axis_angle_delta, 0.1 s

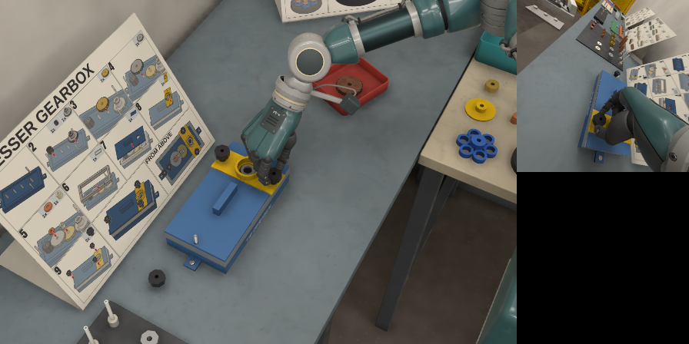R 515 -169 76, 0 -1 -100, 20 98 -1, 10, tips 14 30 124, 16 66 125, 6 44 64, -10 41 57, -21 41 52. Base. Camera 171 486 1043, 30 -53 -79, -87 -50 0

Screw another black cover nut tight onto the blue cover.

position: 0.0 0.1 0.0; rotation: 0.01 -0.02 -1.00 17.1; gripper: 0.0; thumb: 0.3 1.6 -0.4; index: 0.2 -1.4 -0.4; middle: 0.0 0.0 -0.1; ring: -0.1 0.1 -0.1; little: 0.0 0.1 -0.2
base: 0.0 0.0 0.0
